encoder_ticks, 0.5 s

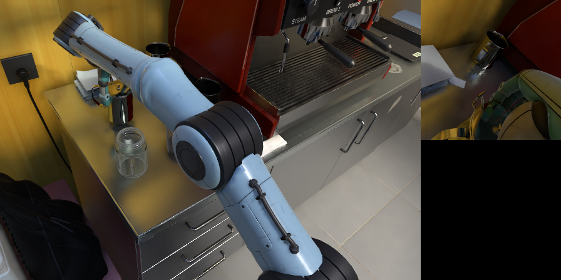R joints 40 41 9 48 -37 74 82, 837 -636 101, 0 1 -100, -41 -91 -1, 73, tips 18 4 149, 26 94 149, 5 95 149, -15 89 144, -33 91 130. Camera 546 102 688, 1 -72 -70, -99 -12 12
2502,2517,2146,2595,1631,2894,2981,73,18,4,149,26,94,149,5,95,149,-15,89,144,-33,91,130

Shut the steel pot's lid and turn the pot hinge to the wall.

2500,2508,2162,2615,1621,2874,3001,58,20,26,149,24,79,147,5,87,148,-15,89,144,-33,92,130
